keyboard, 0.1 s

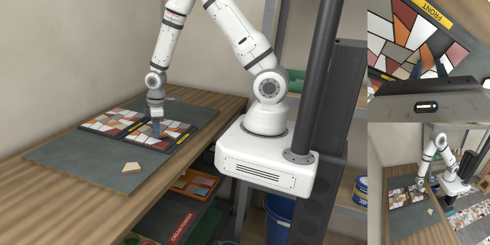R -92 532 1092, 0 100 2, 19 1 -98, 35. Base. Camera 573, 1 40 92, 100 -4 0

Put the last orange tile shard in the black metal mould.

> d1 f1 w1 z15
